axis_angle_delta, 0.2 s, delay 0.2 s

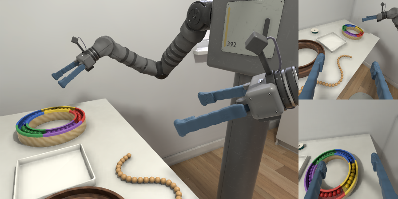R 570 -537 965, 86 -4 -50, -5 -100 0, 120. L 447 110 1026, 33 -82 -46, -91 -41 8, 124. Camera 762 387 1214, -54 -76 -36, -81 58 0

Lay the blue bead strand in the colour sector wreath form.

right position: -0.3 0.0 0.2; rotation: 0.35 0.24 0.91 0.2
left position: 0.0 0.0 0.0; rotation: 0.97 -0.21 0.11 0.1
